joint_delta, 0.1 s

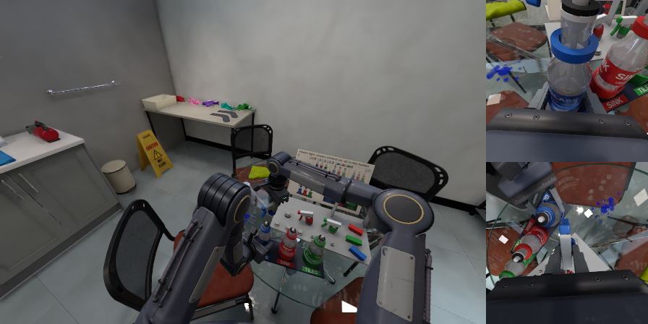R joints 6 54 53 76 -56 86 -72, 527 -53 212, 0 0 -100, 83 56 0, 20. L joints -39 61 -21 127 -8 -54 1, 460 -29 61, 69 -48 -55, -57 -82 0, 57. Torso joints 478. Base. Camera 61 11 759, 81 11 -57, 13 -99 0

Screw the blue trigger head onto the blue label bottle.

R499466543560517516447480 L500498500501500501500494 B500500500
